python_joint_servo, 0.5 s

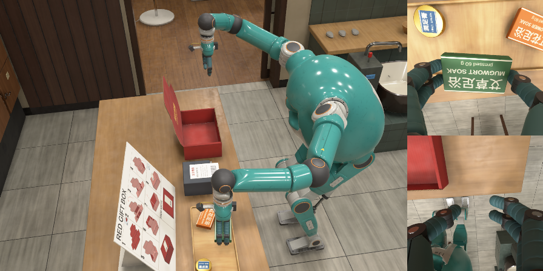R joints 118 75 -52 102 108 -115 150, 481 -240 232, -1 -2 -100, -1 -100 2, 39, tips 0 -29 145, 12 28 147, -12 27 147. L joints 90 89 -48 65 -89 99 -99, 550 545 99, 1 -1 -100, -16 -99 1, 86, tips 0 52 145, 12 -50 146, -12 -50 146. Torso joints 343. Base. Camera 680 1357 1218, -8 -75 -65, -99 13 -4
right.servo_j([2.055, 1.313, -0.902, 1.778, 1.878, -2.012, 2.623])
right.gripper.move(0.039)
right.move_thumb(0.000, -0.029, 0.145)
right.move_index(0.012, 0.028, 0.147)
right.move_middle(-0.012, 0.027, 0.147)
left.servo_j([1.565, 1.547, -0.831, 1.132, -1.548, 1.724, -1.737])
left.gripper.move(0.086)
left.move_thumb(0.000, 0.052, 0.145)
left.move_index(0.012, -0.050, 0.146)
left.move_middle(-0.012, -0.050, 0.146)
torso.move(0.343)
base.move(0.000, 0.000, 0.000)

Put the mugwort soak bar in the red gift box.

right.move_index(0.012, 0.028, 0.146)
left.servo_j([1.558, 1.549, -0.800, 1.419, -1.512, 1.724, -1.433])
left.gripper.move(0.071)
left.move_thumb(0.000, 0.042, 0.145)
left.move_index(0.012, -0.042, 0.147)
left.move_middle(-0.012, -0.042, 0.146)
